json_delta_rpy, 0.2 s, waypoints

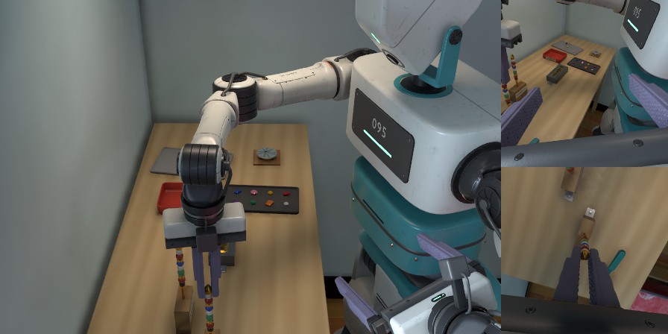R 498 68 1029, 1 0 -100, -98 18 -1, 12. L 279 258 1180, -6 -95 -32, -96 -4 29, 128. Base. Camera 677 799 1780, -28 -79 -55, -94 34 -1

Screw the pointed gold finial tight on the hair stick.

{"right": {"position": {"x": -0.9, "y": 0.1, "z": 0.1}, "rotation": {"roll": 0.2, "pitch": 0.5, "yaw": 0.0}, "grip": 0.21}, "left": {"position": {"x": -0.3, "y": 0.4, "z": 0.1}}}
